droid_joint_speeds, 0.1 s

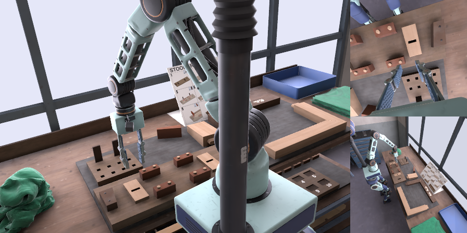R joints -25 26 -11 117 8 39 13, 439 108 123, -2 0 -100, 9 100 -1, 46. Torso joints 376. Base. Camera -449 490 731, 76 -49 -43, -56 -82 -7

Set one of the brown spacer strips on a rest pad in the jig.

[0.10, 0.54, 0.04, -1.08, 0.02, 0.55, 0.03, 0.67, 0.000, 0.000, 0.000, 0.00]
